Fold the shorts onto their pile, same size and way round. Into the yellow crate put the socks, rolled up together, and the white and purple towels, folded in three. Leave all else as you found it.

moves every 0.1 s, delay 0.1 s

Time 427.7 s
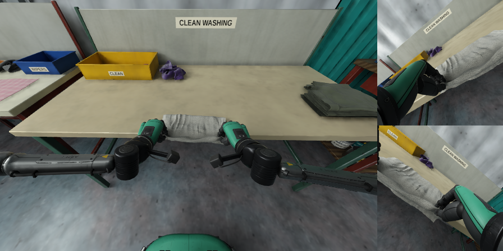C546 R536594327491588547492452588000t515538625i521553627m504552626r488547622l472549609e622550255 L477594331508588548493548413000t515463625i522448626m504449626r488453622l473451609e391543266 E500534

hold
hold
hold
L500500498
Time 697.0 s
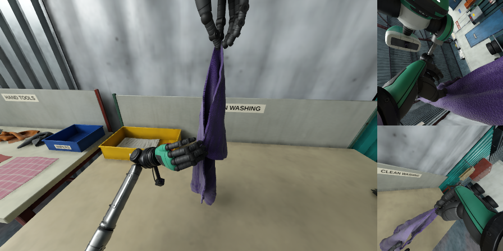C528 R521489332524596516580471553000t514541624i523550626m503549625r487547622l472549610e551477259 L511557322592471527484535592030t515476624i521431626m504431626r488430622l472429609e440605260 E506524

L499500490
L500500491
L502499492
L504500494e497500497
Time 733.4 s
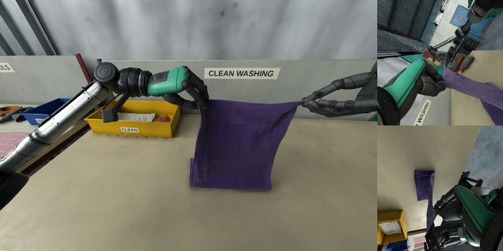C534 R576530320419543540520584450000t514541624i523550626m503550626r487547622l472549610e627528242 L511534326573565523432564536000t514464625i519447626m504450626r487453622l472451610e403556280 E506524

R501514519496504499500 L502512519495493503500e502495503
R501516518496504499500 L503515518496493502500e501497502
R502517518497504499500 L502516518496494502500
R502520517497504499500 L502519518496494503500
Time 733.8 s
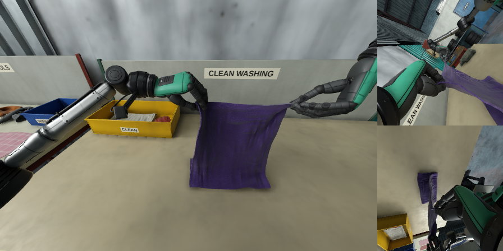C534 R577536328422546542518581445000t514541624i523550626m503550626r487547622l472549610e624528248 L511539334567570525426563525000t514464625i519448626m504450626r487453622l472451610e404554281 E506524

R501521517497504499500 L502520517495493503500
R501523516497504499500 L502522516495493503500
R501523514497504499500 L502523514495494503500
R501523512497504499500 L502522513496494502500
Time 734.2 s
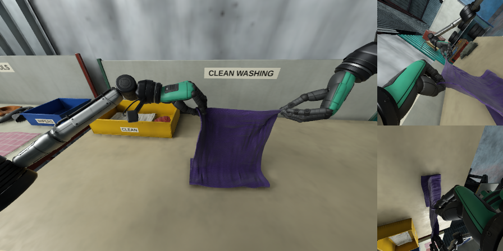C534 R577545335425549544516578440000t514541624i523550626m503550626r487547622l472549610e622530252 L512548341562574525422561514000t513464625i519448626m504450626r487453622l472451610e406555282 E506524

R500521511497503499500 L502520511496494502500
R500517508498502499500 L501516508497496502500
R501512505499502499500 L500512506498497502500
R500507502 L500507503
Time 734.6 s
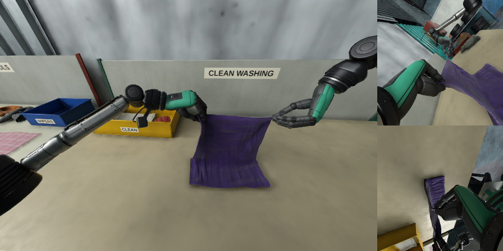C535 R577554340427552545514576436000t514541624i523550626m503550626r487547622l472549610e620532255 L512556346558577525420559504000t513464625i519448626m504450626r487453622l472451610e407556283 E506524

hold
hold
hold
hold
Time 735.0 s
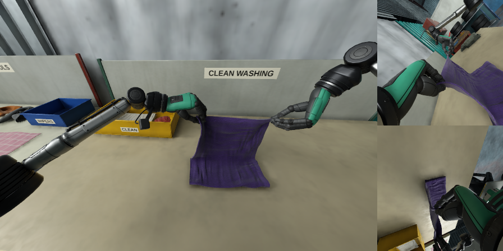C534 R578556341428552546514575436000t514541624i523550626m503550626r487547622l472549610e620533255 L512558347557578526419558503000t513464625i519448626m504450626r487453622l472451610e407557283 E506524

hold
hold
hold
hold
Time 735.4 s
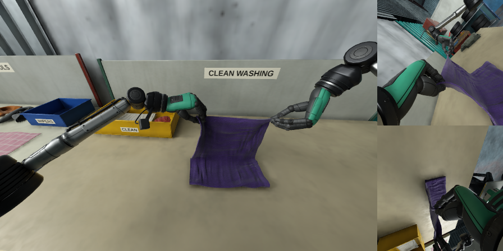C534 R578556341428552546514575436000t514541624i523550626m503550626r487547622l472549610e620533255 L512558347557578526419559503000t513464625i519448626m504450626r487453622l472451610e407557283 E506524

hold
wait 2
R500496498500499500500 L499495498501501499500e498496500
R500491495 L499491495502502499500
R500485492502498501500 L498486491503503499500
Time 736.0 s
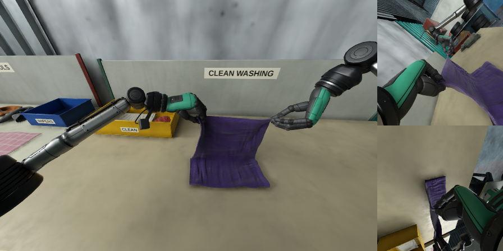C535 R578555340428552545514575436000t514541624i523550626m503550626r487547622l472549610e620532255 L512558346558578525419559503000t513464625i519448626m504450626r487453622l472451610e407556283 E506524

R499482489503497501500 L498483488503505498500
R500479486503497501500 L498480486504506497500
R499478484503496501500 L498479484505506497500
R499478483504496501500e506493488 L498479483505506497500
